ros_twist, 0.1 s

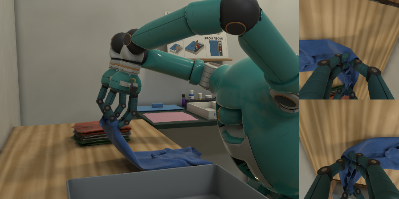R 562 -43 155, 21 9 -97, -98 0 -21, 0, tips 0 -7 146, 12 6 146, -12 6 148. L 562 75 157, 22 -8 -97, 97 1 22, 0, tips 0 7 146, 12 -7 146, -12 -5 147. Base. Camera 754 993 357, -30 -94 -14, -95 30 0

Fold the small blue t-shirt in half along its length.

right_twist: {linear: {x: -0.088, y: -0.003, z: 0.043}, angular: {x: -0.03, y: -0.20, z: 0.01}}
right_gripper: {position: 0.000}
right_thumb: {thumb_x: 0.000, thumb_y: 0.000, thumb_z: 0.000}
right_index: {index_x: 0.000, index_y: 0.000, index_z: 0.000}
right_middle: {middle_x: 0.000, middle_y: 0.000, middle_z: 0.000}
left_twist: {linear: {x: -0.091, y: 0.002, z: 0.042}, angular: {x: 0.03, y: -0.23, z: 0.01}}
left_gripper: {position: 0.000}
left_thumb: {thumb_x: 0.000, thumb_y: 0.000, thumb_z: 0.000}
left_index: {index_x: 0.000, index_y: 0.000, index_z: 0.000}
left_middle: {middle_x: 0.000, middle_y: 0.000, middle_z: 0.000}
cmd_vel: {linear: {x: 0.000, y: 0.000}, angular: {z: 0.00}}
